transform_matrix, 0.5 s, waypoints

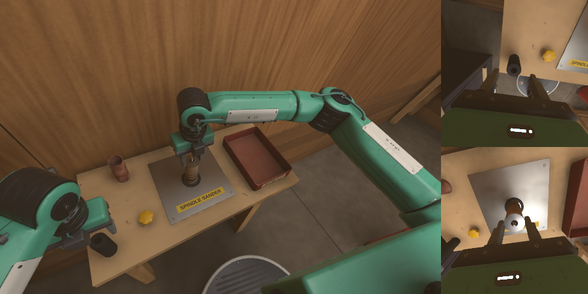R 506 211 126, 1 -1 -100, 21 -98 1, 45. L 342 468 134, 1 0 -100, 19 -98 0, 68. Base. Camera 160 296 638, 57 -28 -77, -29 -95 13
right matrix: 0.978 0.207 0.014 0.506 0.207 -0.978 -0.008 0.211 0.012 0.010 -1.000 0.126; gripper: 0.045
left matrix: 0.982 0.188 0.005 0.342 0.188 -0.982 0.004 0.468 0.006 -0.003 -1.000 0.134; gripper: 0.068
base: 0.000 0.000 0.000

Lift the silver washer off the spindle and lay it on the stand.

right matrix: 0.978 0.208 0.015 0.506 0.208 -0.978 -0.006 0.211 0.013 0.009 -1.000 0.126; gripper: 0.035
left matrix: 0.979 0.205 0.009 0.342 0.205 -0.979 0.005 0.469 0.010 -0.003 -1.000 0.129
